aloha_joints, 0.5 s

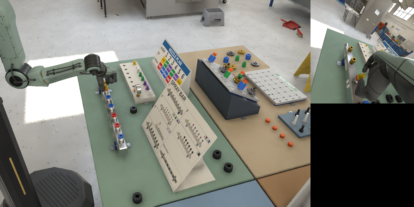R joints 46 -6 114 38 -91 -62, 428 -167 115, 6 4 -100, 92 38 7, 14, tips 22 33 128, 23 78 130, 8 53 82, -14 50 73. Torso joints 823. Base. Camera -339 -1176 977, 60 52 -61, 67 -74 3
[0.810, -0.105, 1.982, 0.659, -1.581, -1.089, 0.12, 0.022, 0.033, 0.128, 0.023, 0.078, 0.130, 0.008, 0.053, 0.082, -0.014, 0.050, 0.073, 0.823, 0.000, 0.000, 0.000]

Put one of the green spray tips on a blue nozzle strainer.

[0.697, -0.012, 2.012, 0.576, -1.575, -0.865, 0.10, 0.023, 0.034, 0.128, 0.023, 0.079, 0.130, 0.008, 0.052, 0.090, -0.013, 0.048, 0.080, 0.823, 0.000, 0.000, 0.000]
